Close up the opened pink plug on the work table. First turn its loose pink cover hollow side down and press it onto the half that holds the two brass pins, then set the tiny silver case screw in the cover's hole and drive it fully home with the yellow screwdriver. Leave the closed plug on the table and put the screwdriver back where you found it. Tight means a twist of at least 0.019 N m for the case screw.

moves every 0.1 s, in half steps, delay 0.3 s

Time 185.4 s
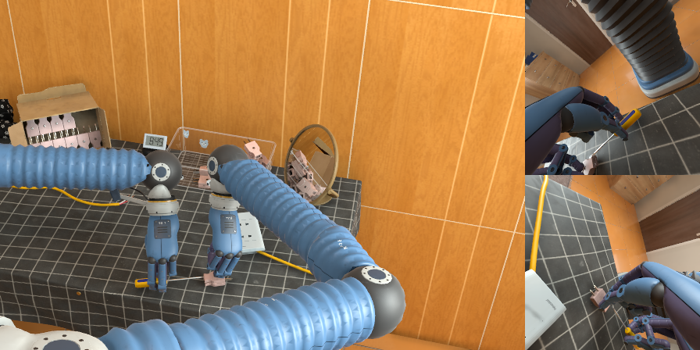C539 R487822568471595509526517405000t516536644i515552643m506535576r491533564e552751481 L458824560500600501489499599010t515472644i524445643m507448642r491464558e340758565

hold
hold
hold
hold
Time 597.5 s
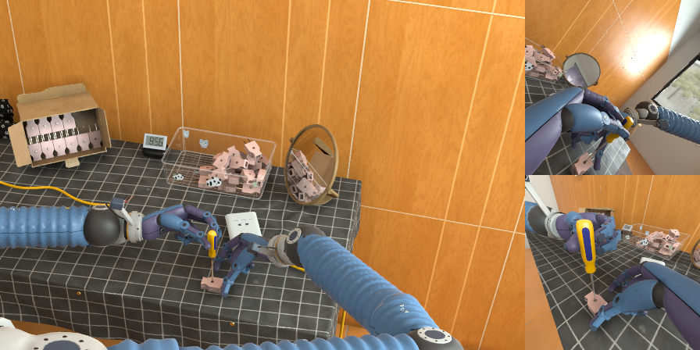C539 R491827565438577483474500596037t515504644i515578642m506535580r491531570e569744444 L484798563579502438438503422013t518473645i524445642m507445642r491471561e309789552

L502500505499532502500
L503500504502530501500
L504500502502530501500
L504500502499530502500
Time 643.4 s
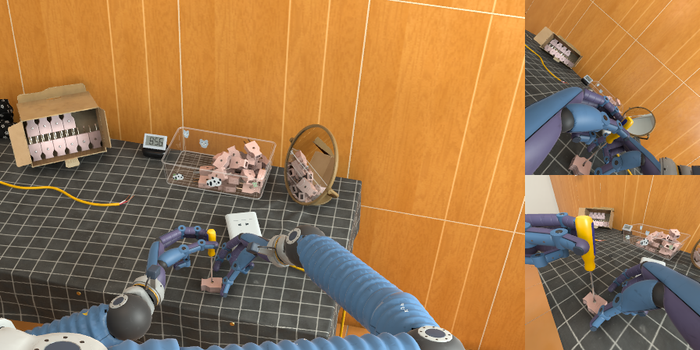C539 R491827565438577483474500596037t515504644i515578642m506535580r491531570e569743444 L484797561587501549549503413013t517473645i524445642m507446642r491471561e336840495

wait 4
L498498499
hold
L498500499
L499500497
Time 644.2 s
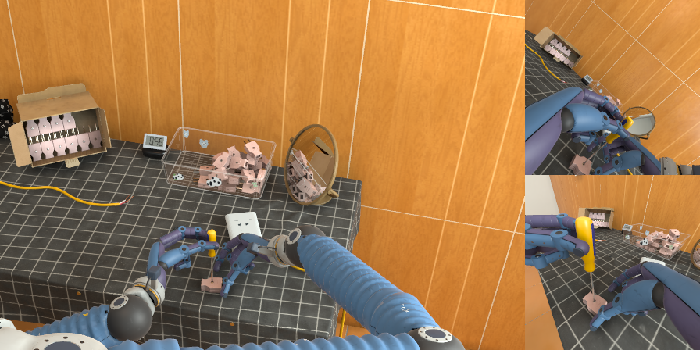C539 R491827565438577483474500596037t515504644i515578642m506535580r491531570e569743444 L484798561587501549549503413013t517473645i524445642m507446642r491471561e336840495

L499500497
hold
hold
hold
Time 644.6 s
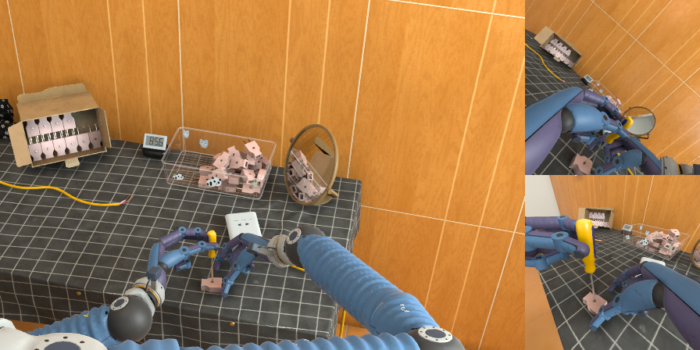C539 R491827565438577483474500596037t515504644i515578642m506535580r491531570e569743444 L484798561587501549549503413013t517473645i524445642m507446642r491471561e336840495

hold
L496498500500510500500
L494498504500518500500
L493498506500522500500e460484539
L496498505500522500500e461480541
L496498505500524500500
L496498505500522500500
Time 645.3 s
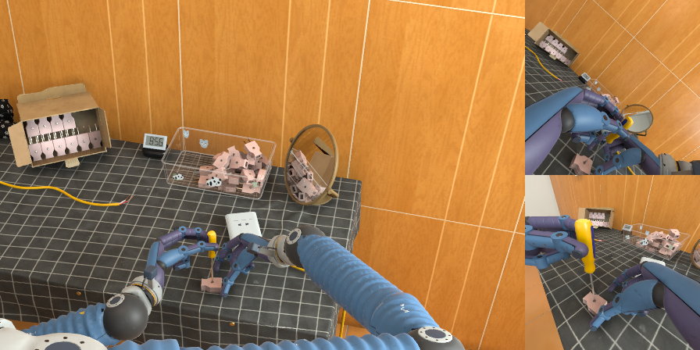C539 R491827565438577483474500596037t515504644i515578642m506535580r491531570e569743444 L484798561590501543543503410013t517473645i524445642m507446642r491471561e333839497

L496498503500514500500
hold
hold
hold
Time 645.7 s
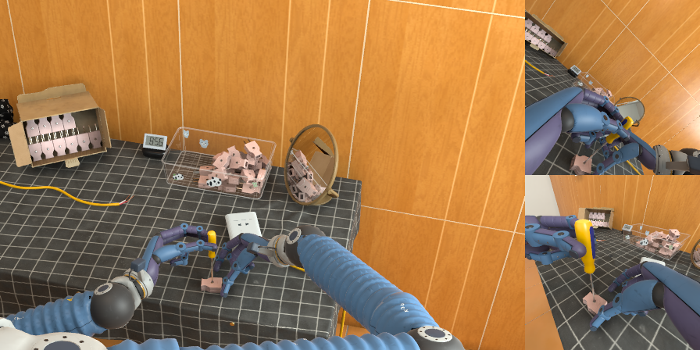C539 R491827565438577483474500596037t515504644i515578642m506535580r491531570e569743444 L483798561596501528528503404013t517473645i524445642m507446642r491471561e325836504

hold
L497496501500512500500
L497498505500524500500
L497498507500528500500e464474543
L497498505502528501500e471482528
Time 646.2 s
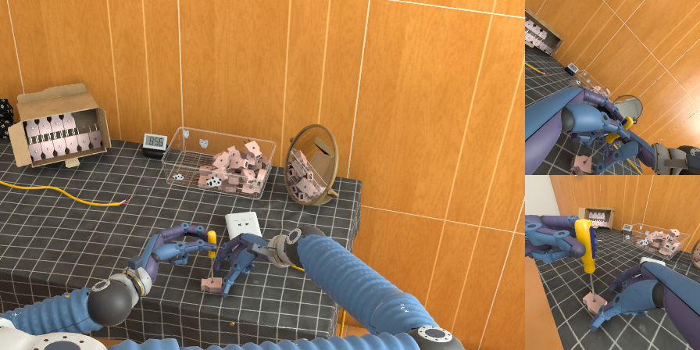C539 R491827565438577483474500596037t515504644i515578642m506535580r491531570e569743444 L484798561597501526526503403013t517473645i524445642m507446642r491471561e324835505

L496496503502518501500
hold
hold
hold
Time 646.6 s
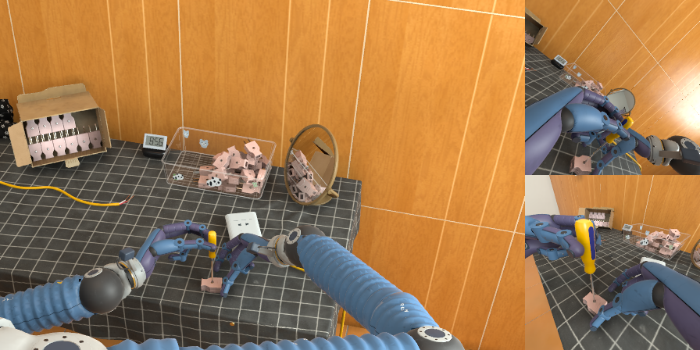C539 R491827565438577483474500596037t515504644i515578642m506535580r491531570e569743444 L484798561600501508508503400013t517473645i524445642m507446642r491471561e317831512

L498498499
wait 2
L499498502500512500500
L498498504500524500500
L497498507499528502500
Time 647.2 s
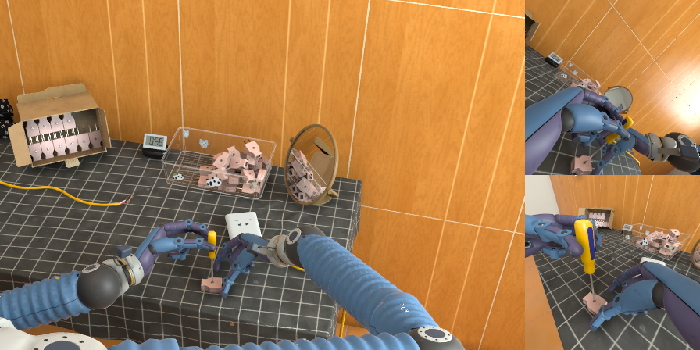C539 R491827565438577483474500596037t515504644i515578642m506535580r491531570e569743444 L484798561600501505505504400013t517473645i524445642m507446642r491471561e316830513

L497498505499528502500e475456553
L498496504500518500500
hold
hold
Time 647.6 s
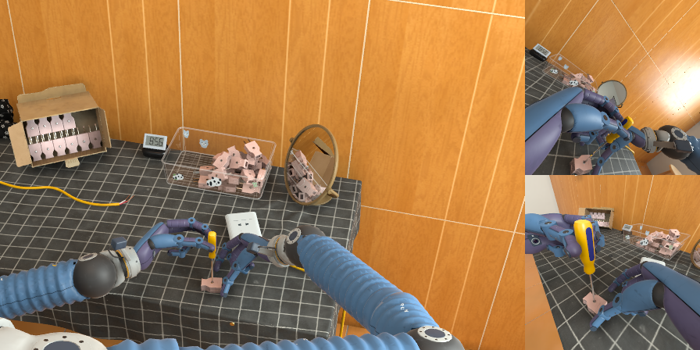C539 R491827565438577483474500596037t515504644i515578642m506535580r491531570e569743444 L484798562599501490490503401013t517473645i524445642m507446642r491471561e312825521

hold
hold
L497500501500502500500
L497504501500504500500
hold
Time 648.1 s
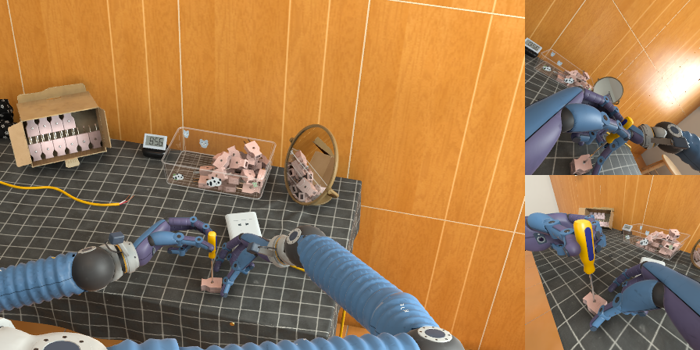C539 R491827565438577483474500596037t515504644i515578642m506535580r491531570e569743444 L484798562599501485485503401013t517473645i524445642m507446642r491471561e310822524

hold
hold
hold
hold
hold
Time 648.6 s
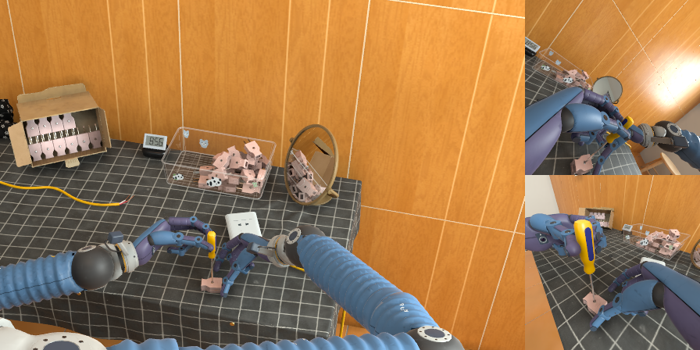C539 R491827565438577483474500596037t515504644i515578642m506535580r491531570e569743444 L483798562599501483483504402013t518473645i524445642m507446642r491471561e310821525

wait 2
L502502501499512502500
L503502504499524502500
L498502508500528500500
L497502507500526500500
L498502504499518502500
hold
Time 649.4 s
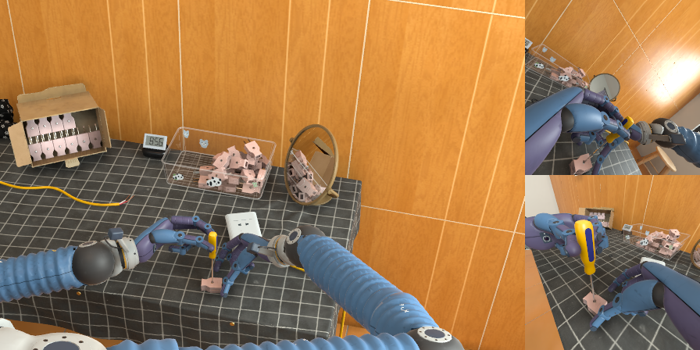C539 R491827565438577483474500596037t515504644i515578642m506535580r491531570e569743444 L484798562597501475475504403013t518473645i524445642m507445642r491471561e308816530

hold
hold
hold
hold
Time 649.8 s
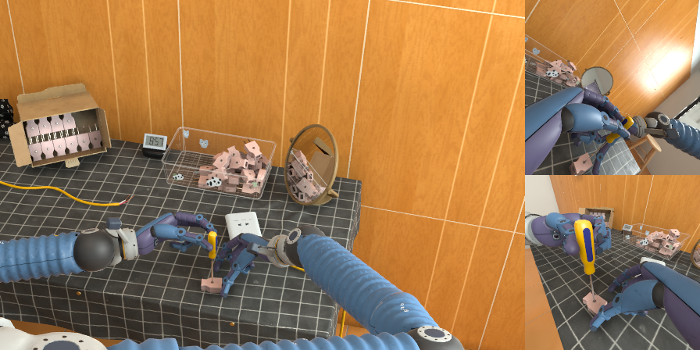C539 R491827565438577483474500596037t515504644i515578642m506535580r491531570e569743444 L484798562593501463463504407013t518473645i524445642m507446642r491471561e307808538

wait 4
L499502502500512500500
L500502504500524500500
L500502509499528502500
L499502506499526502500
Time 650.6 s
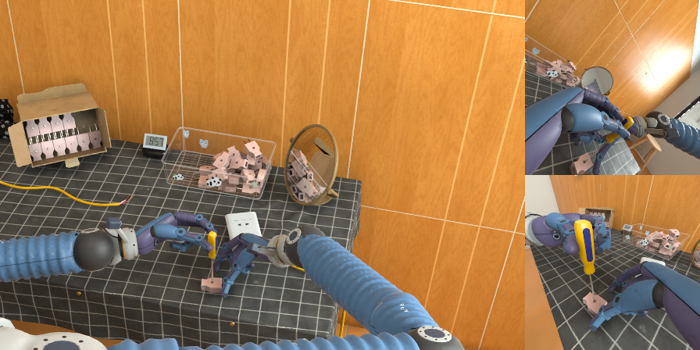C539 R491827565438577483474500596037t515504644i515578642m506535580r491531570e569743444 L484798562593501463463503407013t518473645i524445642m507446642r491471561e307807538

L498502504499518502500
hold
hold
hold
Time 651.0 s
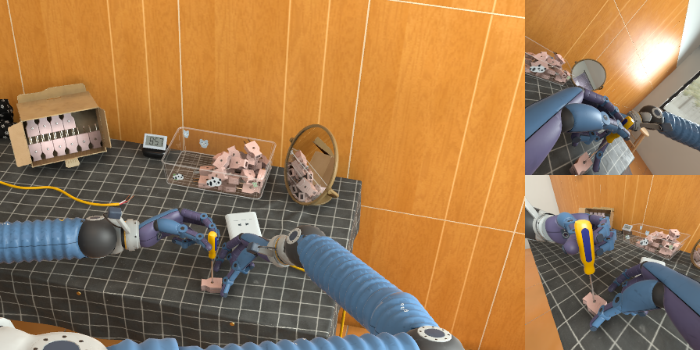C539 R491827565438577483474500596037t515504644i515578642m506535580r491531570e569743444 L484798563585501447447503415013t518473645i524445642m507446642r491471561e307796547

hold
hold
hold
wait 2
L500502500500512500500
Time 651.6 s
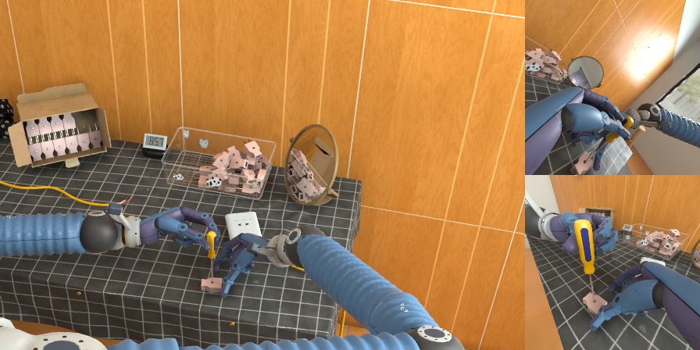C539 R491827565438577483474500596037t515504644i515578642m506535580r491531570e569743444 L484798563583501444444503417013t518473645i524445642m507445642r491471561e307793549

L503502504500526500500
R500496500 L504502506500532500500
L504502506501530503500
L501502503501518503500
hold
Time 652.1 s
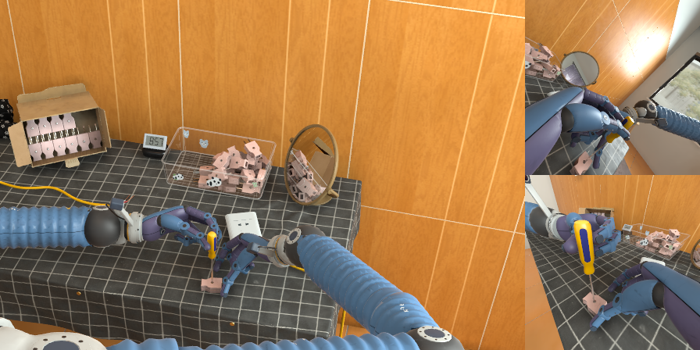C539 R491827565438577483474500596037t515504644i515578642m506535580r491531570e570743444 L484798563576501435435503424013t518473645i524445642m507446642r491471561e310788552

L497502496500502500500
hold
R498496499
hold
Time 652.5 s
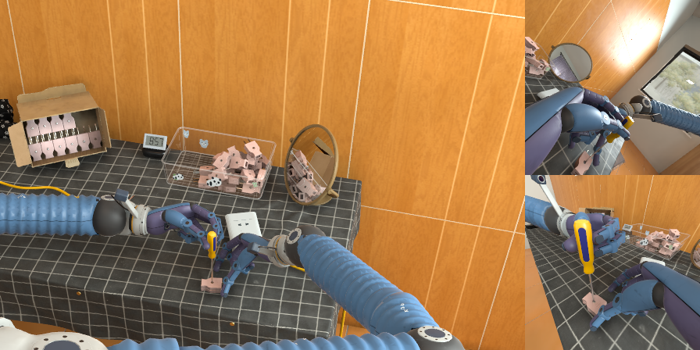C539 R491827565438577483474500596037t515504644i515578642m506535580r491531570e569743444 L484799563568501427427503432013t518473645i524445642m507445642r491471561e314781557

hold
L500502500500512500500
L502502501500524500500
L505502504501528503500
L503502504501526503500
L500500500501518503500
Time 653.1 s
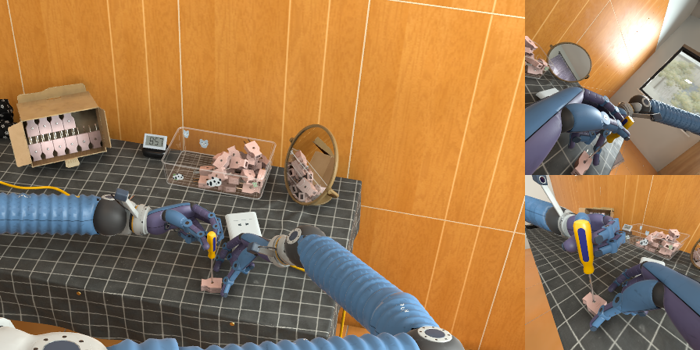C539 R491827565438577483474500596037t515504644i515578642m506535580r491531570e570743444 L484799563566501425425503434013t518473645i524445642m507445642r491471561e315780558

hold
L498502499500502500500
L499502497
hold
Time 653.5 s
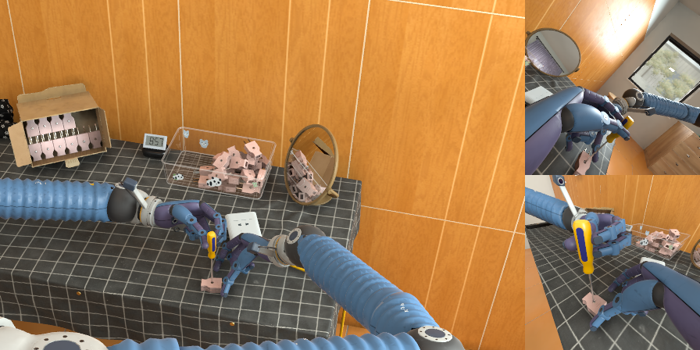C539 R491827565438577483473500596037t515504644i515578642m506535580r491531570e569743444 L484799563552502415415503448013t518473645i524445642m507445642r491471561e323773561

hold
hold
L501502498500512500500
L504502502500522500500
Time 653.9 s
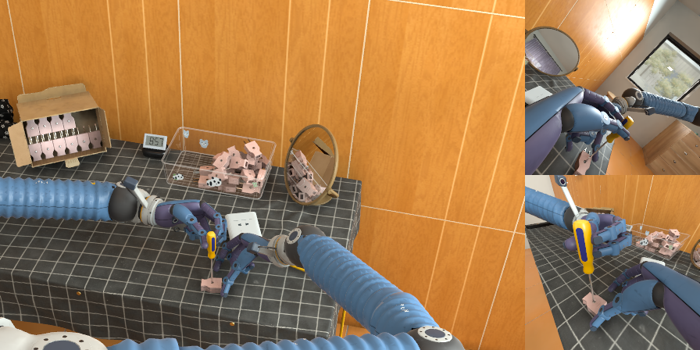C539 R491827565438577483474500596037t515504644i515578642m506535580r491531570e570743444 L484799563551501414414503449013t518473645i524445642m507445642r491471561e323773561

L505502503501528503500
L504502500501528503500
L503500499502518501500
hold
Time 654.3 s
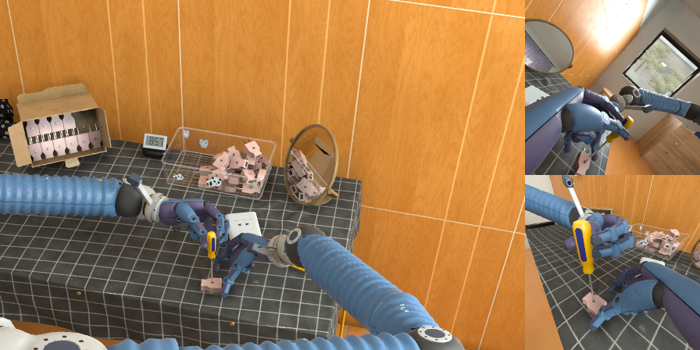C539 R491827565438577483474500596037t515504644i515578642m506535580r491531570e570743444 L485799564543501410410503457013t518473645i524445642m507445642r491471561e328771562

L496502498500502500500
hold
hold
hold
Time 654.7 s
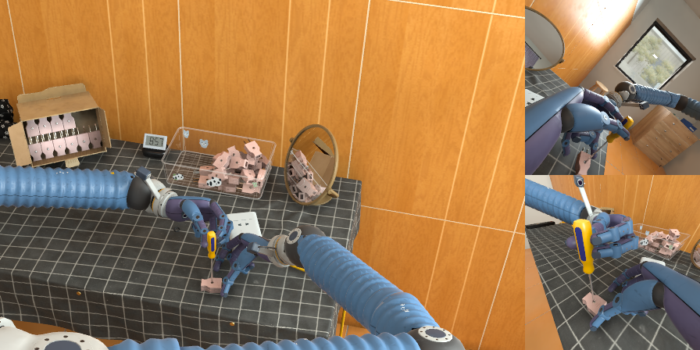C539 R491827565438577483473500596037t515504644i515578642m506535580r491531570e569743444 L485798564533502406406503467013t518473645i524445642m507445642r491471561e335768562

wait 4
L499500497
hold
L499498497
L499496497
hold
L499496497
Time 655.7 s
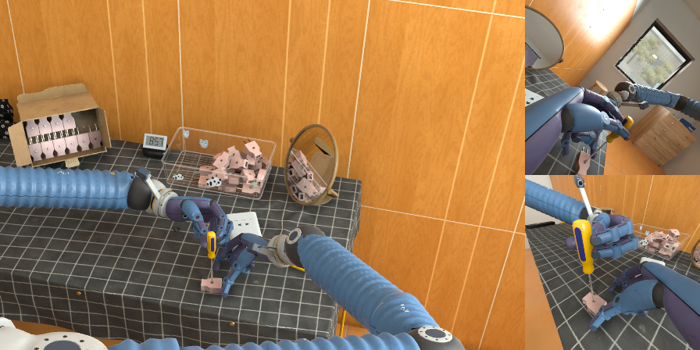C539 R491827565438577483474500596037t515504644i515578642m506535580r491531570e570743444 L485798564533501406406503467013t518473645i524445642m507445642r491471561e336768562

hold
hold
L498496499
hold
